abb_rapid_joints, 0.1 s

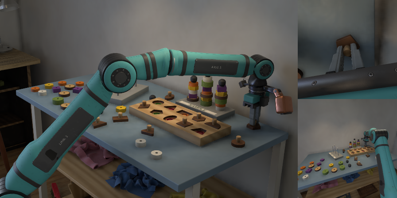R joints 2 36 60 0 83 63, 1006 -36 847, 1 1 -100, 91 42 1, 17. Camera 119 -1398 1512, 29 89 -34, 95 -31 1
MoveAbsJ [2.3,36.5,59.6,0.3,83.1,62.8], vmax, fine, tool0;
g_MoveTo 16.6;

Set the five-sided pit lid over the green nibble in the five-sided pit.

MoveAbsJ [2.2,36.2,58.6,0.3,84.5,62.3], vmax, fine, tool0;
g_MoveTo 10.5;
